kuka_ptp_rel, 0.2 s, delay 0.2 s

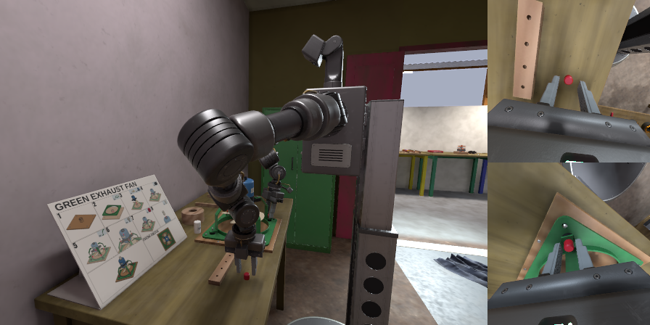R joints 75 14 -120 132 -67 -44 152, 307 -109 50, 14 17 -98, -76 64 0, 27. L joints 71 67 -122 132 -42 -30 -127, 268 327 35, 2 -22 -98, -100 -8 0, 36. Torso joints 794. Base. Camera 51 950 459, 34 -93 -14, -94 -34 0

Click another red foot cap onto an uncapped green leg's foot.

R: PTP_REL {A1 0.00, A2 0.05, A3 0.05, A4 -0.10, A5 0.07, A6 0.11, A7 -0.17}
L: PTP_REL {A1 -0.16, A2 -0.25, A3 0.02, A4 -0.12, A5 0.10, A6 -0.09, A7 0.09}
